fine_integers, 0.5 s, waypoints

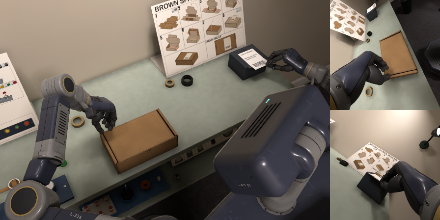R 557 -549 888, 74 34 -57, 52 24 82, 0, tips 16 40 124, 21 49 125, 4 50 125, -13 47 122, -28 49 109. L 554 149 933, -12 11 -99, -22 96 14, 12, tips 15 -33 125, 21 -61 125, 4 -60 125, -13 -61 121, -27 -63 110. Base. Camera -99 283 1758, 57 -31 -76, -50 -87 -2
55714,-54936,88762,13046,20351,10605,0,1590,4022,12396,2078,4919,12522,384,5046,12470,-1263,4726,12202,-2751,4940,10945,55444,14937,93296,3540,-30118,-1916,1246,1492,-3310,12454,2096,-6061,12549,394,-6049,12524,-1288,-6088,12111,-2703,-6290,10951,0,0,0

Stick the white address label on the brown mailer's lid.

57714,-54925,94572,12959,20407,10623,0,1610,4647,12184,2066,4626,12355,395,4940,12396,-1259,4777,12195,-2745,4958,10936,55542,14907,93214,3540,-30111,-1920,1268,1503,-3282,12460,2093,-6068,12548,397,-6031,12545,-1289,-6082,12114,-2711,-6283,10953,25,-9,3
